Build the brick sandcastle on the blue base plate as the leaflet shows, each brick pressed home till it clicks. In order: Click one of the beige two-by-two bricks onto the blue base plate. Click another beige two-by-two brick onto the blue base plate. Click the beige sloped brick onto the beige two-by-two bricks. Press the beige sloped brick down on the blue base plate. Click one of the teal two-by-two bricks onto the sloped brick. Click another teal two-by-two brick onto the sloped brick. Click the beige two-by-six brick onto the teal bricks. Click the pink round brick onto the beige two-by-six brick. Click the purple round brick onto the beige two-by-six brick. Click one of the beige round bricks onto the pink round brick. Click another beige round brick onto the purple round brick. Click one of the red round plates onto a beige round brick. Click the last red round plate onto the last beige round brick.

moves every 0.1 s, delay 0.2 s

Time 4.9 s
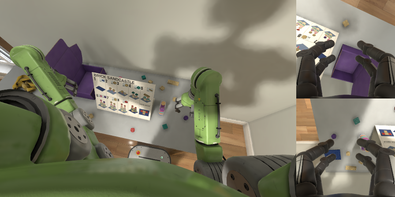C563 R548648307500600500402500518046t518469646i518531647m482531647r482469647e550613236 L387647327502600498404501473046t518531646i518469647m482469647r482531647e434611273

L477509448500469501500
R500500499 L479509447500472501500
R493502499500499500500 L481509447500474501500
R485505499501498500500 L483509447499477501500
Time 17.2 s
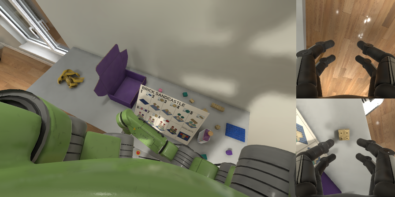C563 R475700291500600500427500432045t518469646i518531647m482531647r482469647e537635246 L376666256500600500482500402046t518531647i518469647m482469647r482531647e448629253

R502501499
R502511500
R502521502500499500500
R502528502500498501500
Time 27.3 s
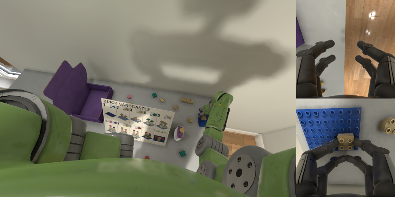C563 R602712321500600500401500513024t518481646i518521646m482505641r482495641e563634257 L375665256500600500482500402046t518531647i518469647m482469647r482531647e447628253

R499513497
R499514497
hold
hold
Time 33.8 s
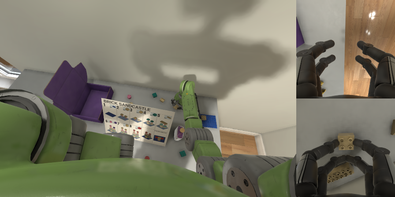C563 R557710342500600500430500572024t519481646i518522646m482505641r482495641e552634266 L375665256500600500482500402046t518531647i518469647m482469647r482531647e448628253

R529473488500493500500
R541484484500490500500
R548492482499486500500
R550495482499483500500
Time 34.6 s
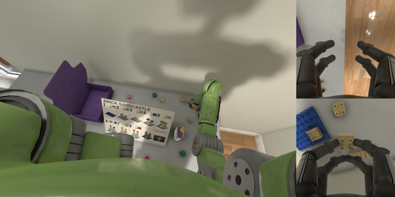C563 R590698330499600501408499540024t519481646i518522646m482505641r482495641e560632258 L375665256500600500482500402046t518531647i518469647m482469647r482531647e447628253

R550504481500485499500
R548507482499488499500
R540513485499491499500
R529518488500494499500
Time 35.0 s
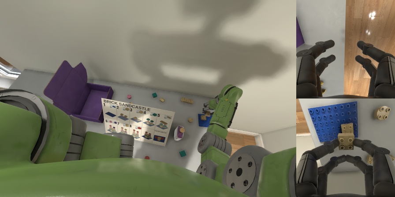C563 R610700322498600501402498518024t519481646i518522646m482505641r482495641e567631259 L375665256500600500482500402046t518531647i518469647m482469647r482531647e447628253

R516519493500497499500
R506516497
R501508499
R499502499
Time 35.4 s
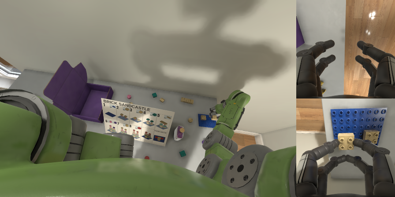C563 R619708319498600500401498512024t519481646i518522646m482505641r482495641e571631261 L375665256500600500482500402046t518531647i518469647m482469647r482531647e447628253

hold
hold
R500504500500499500500
R500507500
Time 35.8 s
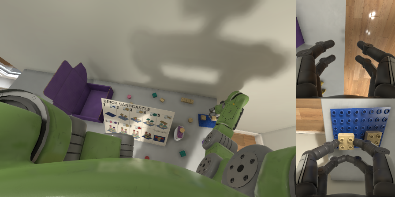C563 R619708319499600500401499513024t519481646i518522646m482505641r482495641e571632261 L375665256500600500482500402046t518531647i518469647m482469647r482531647e447628253

R500507500
R500506500
R499505499
R499505499
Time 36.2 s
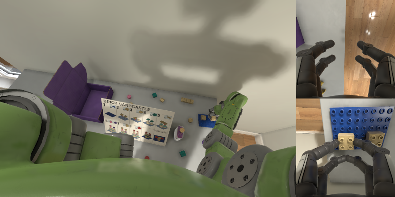C563 R619711319499600500401499512024t519481646i518522646m482505641r482495641e571632261 L375665256500600500482500402046t518531647i518469647m482469647r482531647e447628253

R499507499
R499510498
R499513497
R499514497
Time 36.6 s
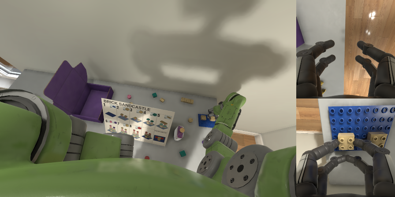C563 R619714320499600500401499512024t519481646i518522646m482505641r482495641e572632262 L375665256500600500482500402046t518531647i518469647m482469647r482531647e448628253

R498514497
hold
hold
R499506498t500525488i500463482m500479487r500521487
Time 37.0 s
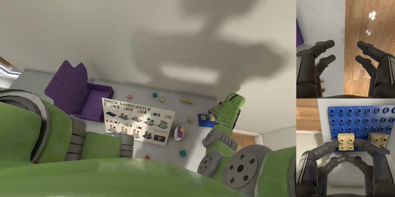C563 R620714320500600500401500512024t519481645i518522645m482505641r482495641e573632263 L376665256500600500482500402046t518531647i518469647m482469647r482531647e449629254

R499501499t500509497i500486496m500492496r500508496
R500500500501500500500t500499500i500500501m500500501r500500501
Rt500499500i500501500m500501500r500499500
Rt500499500i500501500m500501500r500499500
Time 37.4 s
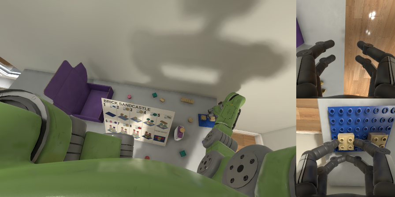C563 R618713319499600499401499512027t519480646i518523646m482506641r482494641e572632262 L375665256500600500482500402046t518531647i518469647m482469647r482531647e447628253

Rt500498499i500501499m500502499r500498499
Rt500495500i500505500m500508501r500492501
Rt500492500i500507500m500515503r500485503
Rt500494501i500505500m500516504r500484504
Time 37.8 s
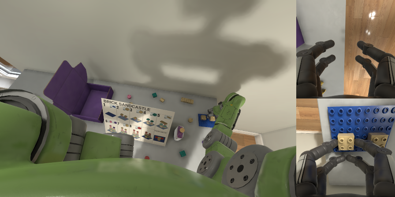C563 R618714319499600500401499512032t519477645i518525646m482509641r482491641e572632262 L375665256500600500482500402046t518531647i518469647m482469647r482531647e447628253

Rt500498501i500501501m500512504r500488504
Ri500498500m500507502r500493502
Rm500504501r500496501
R500497499i500498500
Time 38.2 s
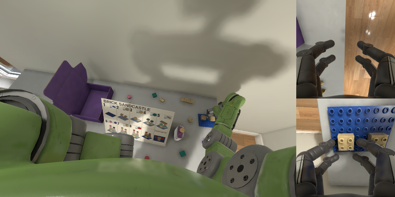C563 R618714319499600500401499512041t519472647i518529647m482525646r482475646e571632261 L375665256500600500482500402046t518531647i518469647m482469647r482531647e447628253

R500488499
R498477499t500497500i500502500m500504500r500496500e497493497 Le500501500
R493465502500501500500i500503500m500504500r500496500
R485459506499503500500
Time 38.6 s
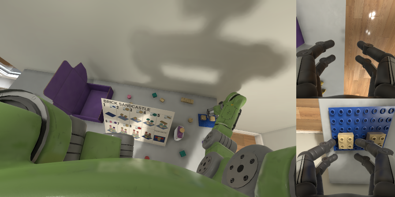C563 R618709319500600500401500512040t519472647i518528646m482527646r482473646e570632260 L375665256500600500482500402046t518531647i518469647m482469647r482531647e447629253

R471465512499504500500
R459476517499505500500
R452486520499507501500
R449491521499508501500
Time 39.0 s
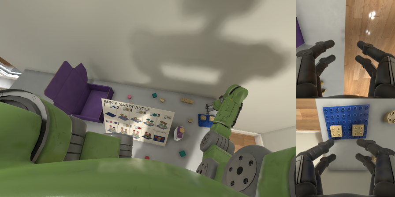C563 R607696324500600500401500517045t519469647i518530646m482530646r482470646e565630260 L375666256500600500482500402046t518531647i518469647m482469647r482531647e447629253

R448494522499509501500
R449495522499511501500
R449496521498512501500
R450497521498512501500
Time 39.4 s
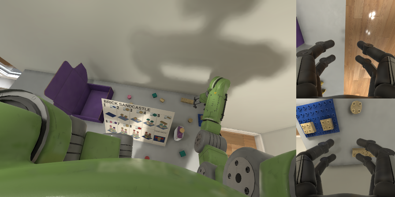C563 R585693334500600498405501531045t519469647i518531646m482530646r482470646e560630262 L375666256500600500482500402046t518531647i518469647m482469647r482531647e447629253

R449499521499512502500
R449500521500512502500
R449500521500510501500
R450501521500509501500
